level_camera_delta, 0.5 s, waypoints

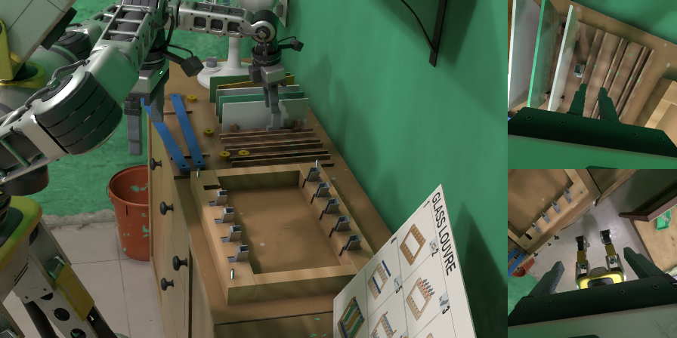R -147 615 1183, 0 100 0, -18 0 -98, 110. L 84 833 1764, 14 99 10, 33 4 -94, 23. Base. Camera 941, 2 50 87, 100 -5 0

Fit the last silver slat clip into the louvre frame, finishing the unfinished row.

R500500500 L511500541496499498500 B500500500
